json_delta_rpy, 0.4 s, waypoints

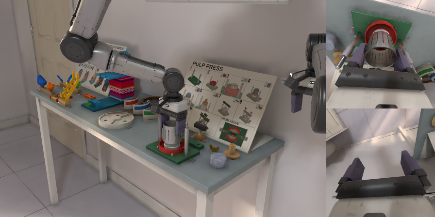R 157 -248 248, -1 -4 -100, 54 84 -4, 94. L 253 188 100, 0 0 -100, 46 89 0, 67. Base. Camera -732 -133 549, 88 32 -34, 34 -94 0

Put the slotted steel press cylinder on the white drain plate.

{"right": {"position": {"x": 0.3, "y": 0.0, "z": -0.4}}, "left": {"position": {"x": -0.1, "y": 0.6, "z": -3.1}, "rotation": {"roll": -0.1, "pitch": 0.2, "yaw": -0.2}, "grip": 0.62}}
